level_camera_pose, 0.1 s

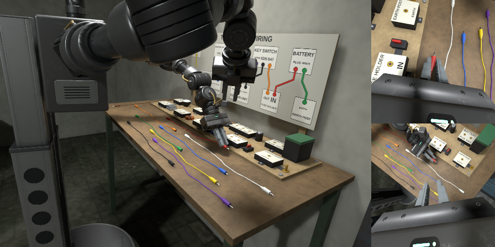R 140 142 678, 9 85 52, 99 0 -17, 20. L 174 369 853, 37 73 -57, -87 5 -50, 11. Base. Camera 415, 2 33 94, 100 -6 0
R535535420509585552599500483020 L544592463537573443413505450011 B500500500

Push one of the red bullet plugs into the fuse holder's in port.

R535535419509585552599500483020 L544587463535578448407522470000
